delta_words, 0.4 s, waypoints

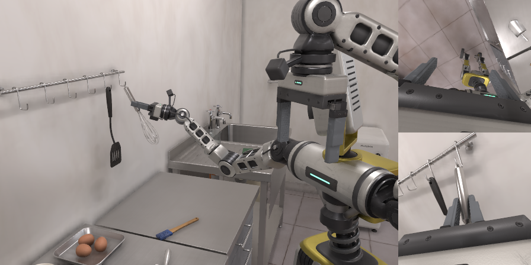R -276 270 1392, -96 -27 5, 2 11 99, 19. L 179 179 542, 0 100 0, -41 0 91, 110. Camera 719, 0 28 96, 100 1 0

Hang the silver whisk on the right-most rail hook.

R left 22 down 10 away 9 tipaway 2 ccw 4 tipleft 14 close 19 L right 0
